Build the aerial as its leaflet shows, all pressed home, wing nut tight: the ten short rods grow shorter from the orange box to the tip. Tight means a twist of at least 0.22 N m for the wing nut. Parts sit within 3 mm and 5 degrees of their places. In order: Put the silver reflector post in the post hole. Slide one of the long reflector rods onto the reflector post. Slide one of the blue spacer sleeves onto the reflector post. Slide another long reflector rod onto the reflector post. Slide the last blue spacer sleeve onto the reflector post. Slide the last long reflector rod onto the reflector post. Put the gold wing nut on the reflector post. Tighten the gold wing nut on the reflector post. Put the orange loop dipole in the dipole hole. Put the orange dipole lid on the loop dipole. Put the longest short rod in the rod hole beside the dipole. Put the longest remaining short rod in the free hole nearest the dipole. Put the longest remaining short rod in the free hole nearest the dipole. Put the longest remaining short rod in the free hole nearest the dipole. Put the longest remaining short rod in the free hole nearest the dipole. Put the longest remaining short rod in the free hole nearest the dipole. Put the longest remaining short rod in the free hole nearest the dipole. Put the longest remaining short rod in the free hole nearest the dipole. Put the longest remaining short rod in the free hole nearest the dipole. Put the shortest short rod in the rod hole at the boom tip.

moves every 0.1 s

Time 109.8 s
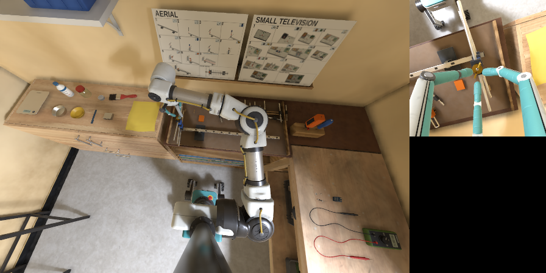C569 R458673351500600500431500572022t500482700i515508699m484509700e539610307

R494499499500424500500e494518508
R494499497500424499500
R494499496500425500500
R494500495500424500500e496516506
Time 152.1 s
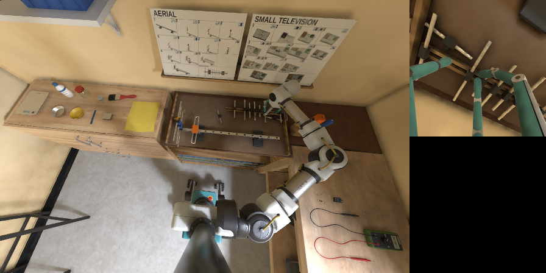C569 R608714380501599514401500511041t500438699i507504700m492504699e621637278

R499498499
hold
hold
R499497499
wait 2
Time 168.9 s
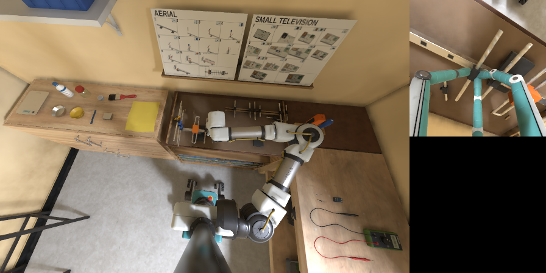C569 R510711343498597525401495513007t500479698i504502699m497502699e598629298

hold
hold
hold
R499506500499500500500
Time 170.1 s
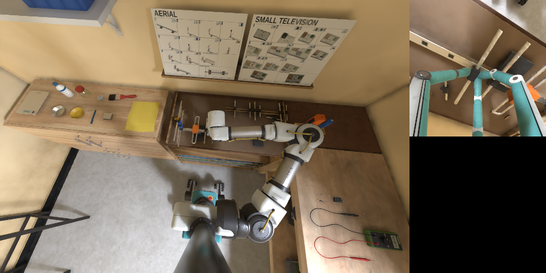C569 R510710343499597524401495513007t500479698i503502699m497502699e598628298

hold
R500501500496499500500
R500503501493499501500
R500508501493499501500e499502501
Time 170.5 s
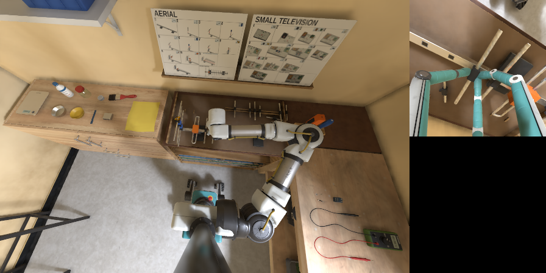C569 R511710343498598521401495512007t500479698i503502699m497502699e598629298

R500510500e500505501
R500508499
hold
hold
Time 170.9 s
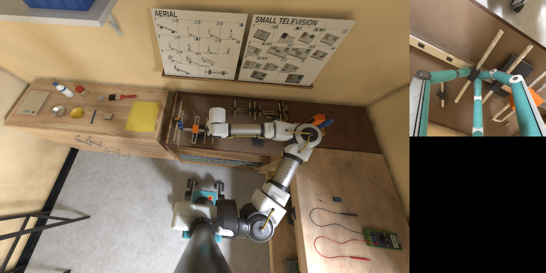C569 R511713343497598518401495512007t500479698i503502699m497502699e598630299

Rm530482483
hold
R499501499t500526491i465480479m536479478
R499505499t500540482i450471463m550471462
R499510499t500542481i448470460m552470459
R499515499t500542481
R499518499i448470460m552469459
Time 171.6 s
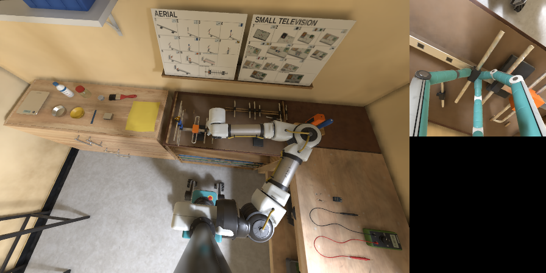C569 R511714344497598518401495512005t500481697i503502698m497503699e598631299

R499517499
R499515499
R499505500
R499496499
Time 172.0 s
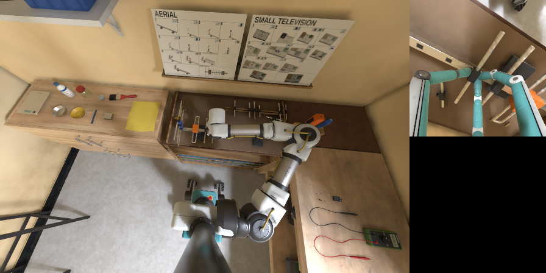C569 R510715345497598519401495512005t500480696i502502698m497502699e597632301

R499494499
hold
hold
hold
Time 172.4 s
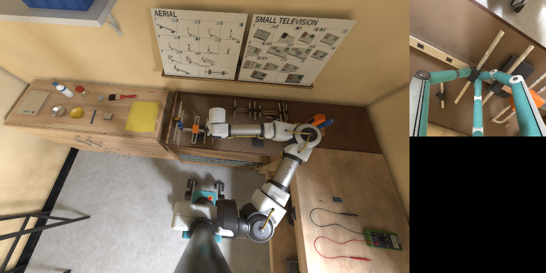C569 R511714342497598517401495512005t500480697i502502698m497502699e598631298

Rt500489500i505502501m496502500
Rt500483500
R499496499t500483500
Rt500491501
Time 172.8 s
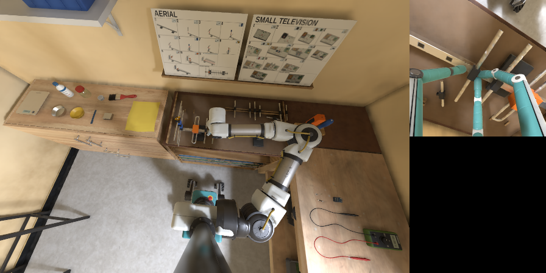C569 R511713343497598518401495512021t500465697i507504699m493504699e598630298

Rt500504501
Rt500508501
Rt500507500
hold
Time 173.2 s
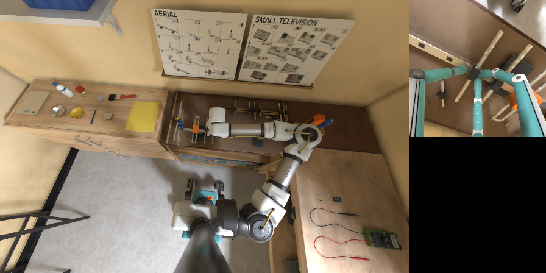C569 R511713343497598518401495512018t500471698i507505699m493505699e598630298

Rt500502500
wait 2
R495488498
R493477497e497486498
R500469498
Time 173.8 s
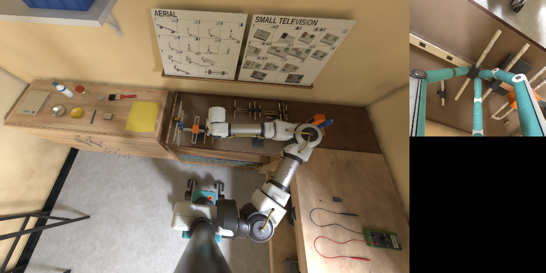C569 R510711342497598517401495512017t500473698i507504699m493505699e597629298

R514469501t500498501
R538474507499499500500t500497501
R558478514t500497501
R571485517499498500500t500498501e545506464
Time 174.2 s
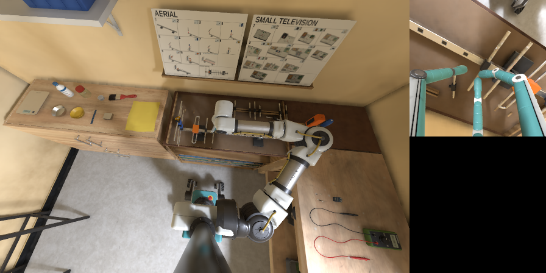C569 R520701345497598517401495511019t500470699i507504699m493505699e605626292

R576491519500498500500e544510462
R577497520500497499500e540512463
R577500521e534513466
R577504521500498498500
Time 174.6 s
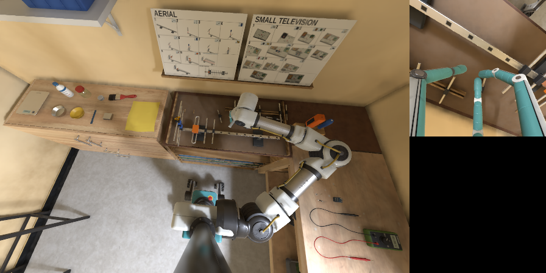C569 R545699351496599517400495508020t500469699i507504699m493504699e618629280

R577506521500498497500
R577508522
R576509522e517513479
R576511522500500498500e513513484
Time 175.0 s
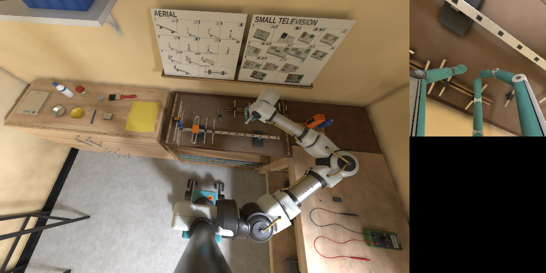C569 R568701358497599516400496506020t500469699i507504699m493504699e625634271

R576511523e510511487
R576512523500500497500e506510493
R576512524e503509497
R575512523e500510503
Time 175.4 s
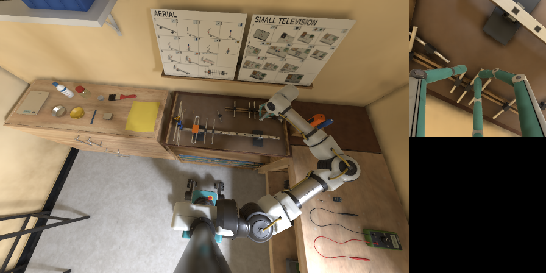C569 R598707367499599515400498506020t500469699i507504699m493504699e627637268

R575511524500501498500e496509509
R574511524500502498500e492508515
R571511524499503498500e486507523
R560508520e485507524
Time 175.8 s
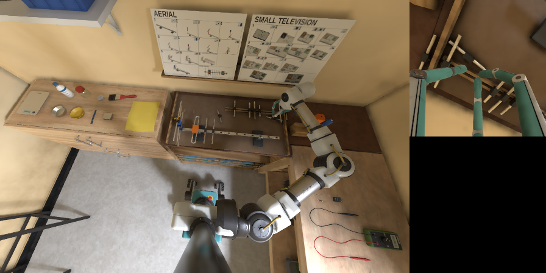C569 R620710375500599515400499507020t500469699i507504699m493504699e625639272

R546505514500502499500e486506523
R527502508
hold
R502499500500501499500
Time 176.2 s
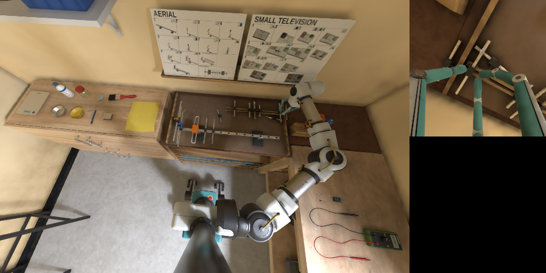C569 R636713379500599514400499509020t500469699i507504699m493504699e622640277

hold
hold
R498498499t500505500
hold
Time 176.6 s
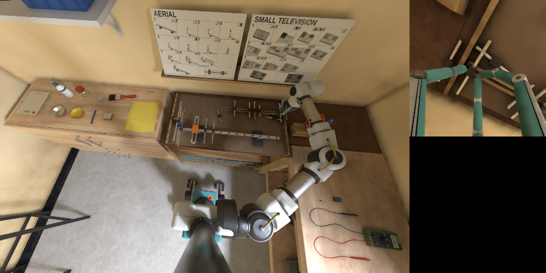C569 R636713380501599514401500510019t500470699i507504699m493504699e622640277

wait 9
R499498498
hold
hold
R499508504
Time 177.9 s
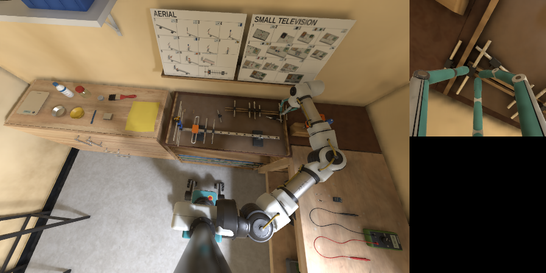C569 R636713379501599514401500510016t500474699i507504699m493504699e622640277

R500518509
R500526512
R500524511
R499515506
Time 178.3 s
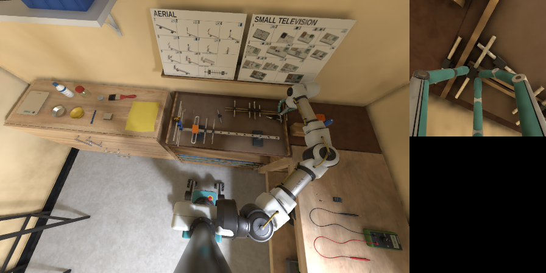C569 R636719382501599513401500510016t500474699i507504699m493504699e619644281

R499506502
hold
hold
hold
Rt500505500i496498500m503498500
